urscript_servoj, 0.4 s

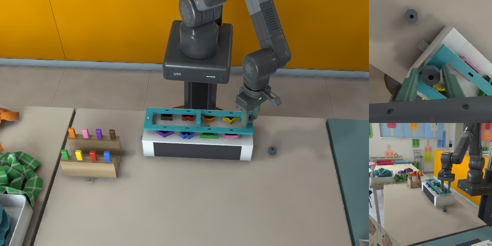R joints -36 37 99 0 44 168, 449 200 122, 0 -1 -100, 74 -67 0, 36. Torso joints 488. Base. Camera 1396 104 1125, -67 -8 -74, -11 99 0
servoj([-0.6247, 0.6491, 1.7311, -0.0046, 0.7645, 2.9299])
rq_move(170)
set_torso([0.488])
set_base([0.000, 0.000, 0.0000])

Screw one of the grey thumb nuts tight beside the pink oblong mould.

servoj([-0.6210, 0.6478, 1.7312, 0.0050, 0.7632, 2.7181])
rq_move(173)
set_base([0.000, 0.000, -0.0001])
